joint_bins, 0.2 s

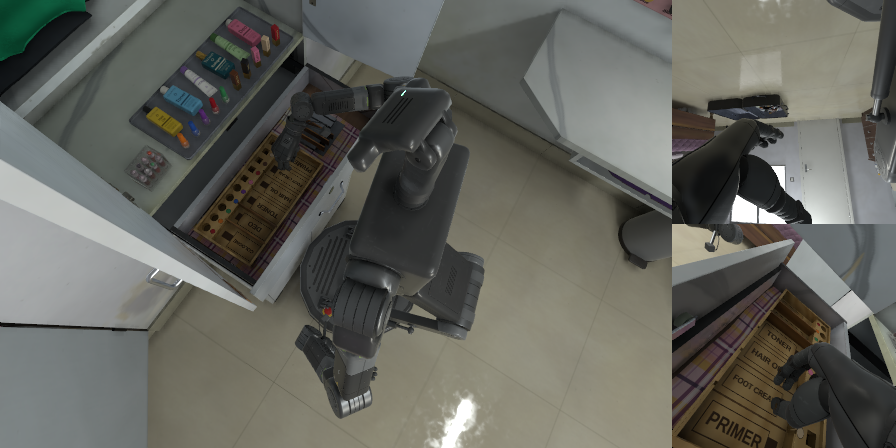R joints 21 46 -33 99 76 -63 -56, 391 -209 644, 0 0 -100, 21 98 0, 15, tips 15 32 124, 24 61 126, 7 62 125, -10 40 66, -21 39 59. L joints -10 35 -42 70 50 -110 47, -105 310 546, -92 -21 34, 40 -45 80, 96, tips 15 12 123, 21 -106 124, 4 -106 125, -13 -107 122, -28 -104 102. Torso joints 222. Base. Camera 117 309 1815, 4 -30 -95, -94 -34 7

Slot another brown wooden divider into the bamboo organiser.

117 146 142 119 156 128 99 40 128 128 128 128 128 128 128 128 128 128 128 128 128 128 128 128 128 128 128 128 128 128 255 128 128 128 128 128 128 128 128 128 128 128 128 128 128 128 128 128 128 128
